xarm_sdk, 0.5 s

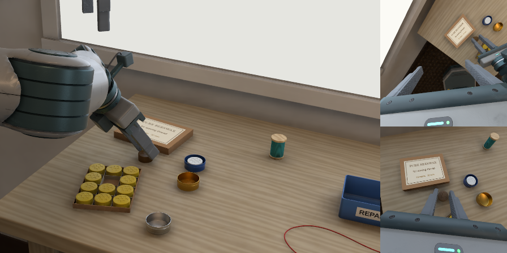R 728 -21 28, 54 18 -82, 31 -95 0, 33. L 676 178 262, 0 0 -100, 0 -100 0, 128. Camera 380 -1031 631, 36 81 -46, 92 -38 4
right.set_servo_cartesian([727.7, -20.9, 27.7, -180.0, -34.9, 17.8])
right.set_gripper_position(218)
left.set_servo_cartesian([676.1, 178.0, 261.5, -180.0, 0.1, 0.0])
left.set_gripper_position(850)

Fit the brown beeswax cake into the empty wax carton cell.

right.set_servo_cartesian([728.3, -21.1, 33.4, -180.0, -34.8, 17.8])
right.set_gripper_position(189)
left.set_servo_cartesian([676.1, 177.9, 261.5, -180.0, 0.1, 0.0])
